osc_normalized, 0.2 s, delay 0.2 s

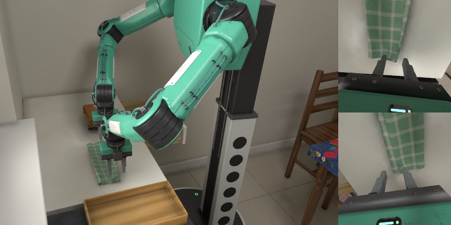R 439 -79 826, -1 0 -100, 100 7 -1, 40. L 422 160 826, -2 0 -100, -100 -6 2, 40. Base. Camera 524 1142 1633, -25 -84 -49, -97 25 7

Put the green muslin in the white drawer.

[0.002, 0.001, -0.005, -0.002, -0.008, -0.001, 0.27, -0.002, 0.001, 0.001, -0.004, -0.008, 0.000, 0.27, 0.000, 0.000, 0.000]
